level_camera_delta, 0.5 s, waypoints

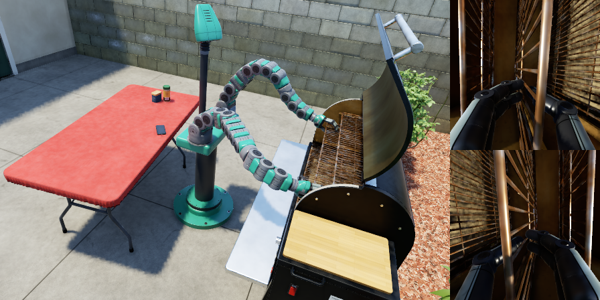R 537 932 1036, 95 26 -16, 25 -96 -10, 3, tips 0 -10 145, 12 9 146, -12 10 146. L 789 933 1690, 81 23 -54, -22 97 8, 2, tips 0 10 145, 12 -9 146, -12 -10 146. Camera 1974, 4 56 83, 100 -8 0

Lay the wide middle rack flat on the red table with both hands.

R431434526502502507497t500530480i500475486m500475486 L433432526500502500498t500471480i500522488m500522489
